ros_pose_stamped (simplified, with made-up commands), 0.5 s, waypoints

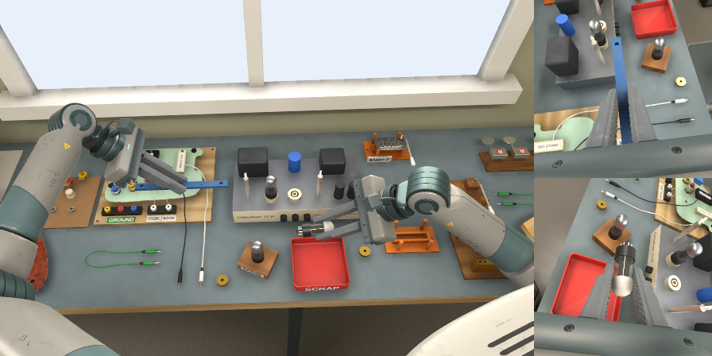R 527 63 144, 15 67 -73, 96 9 28, 27. L 617 380 193, 2 -64 -76, -100 -3 0, 15. Base. Camera 39 162 957, 61 2 -79, 0 -100 -3
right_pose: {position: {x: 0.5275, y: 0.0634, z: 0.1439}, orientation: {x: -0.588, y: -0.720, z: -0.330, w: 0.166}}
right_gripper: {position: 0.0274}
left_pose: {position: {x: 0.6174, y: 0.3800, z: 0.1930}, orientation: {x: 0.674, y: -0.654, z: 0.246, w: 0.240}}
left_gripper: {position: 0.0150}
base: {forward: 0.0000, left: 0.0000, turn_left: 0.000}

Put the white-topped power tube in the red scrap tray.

right_pose: {position: {x: 0.5110, y: 0.0546, z: 0.1078}, orientation: {x: -0.674, y: -0.632, z: -0.281, w: 0.260}}
right_gripper: {position: 0.0001}
left_pose: {position: {x: 0.6174, y: 0.3800, z: 0.1928}, orientation: {x: 0.674, y: -0.654, z: 0.246, w: 0.240}}
left_gripper: {position: 0.0000}
